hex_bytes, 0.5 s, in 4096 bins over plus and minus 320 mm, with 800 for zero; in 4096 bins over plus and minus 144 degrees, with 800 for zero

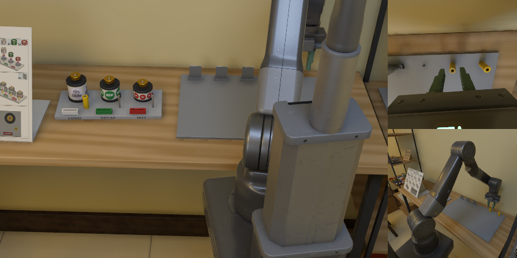R 335 910 1453, 0 100 1, 100 0 3, 32. Base. Camera 975, 1 62 78, 100 -1 0

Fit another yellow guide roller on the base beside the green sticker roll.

7FC7FF8A88007F9800B5C800800800
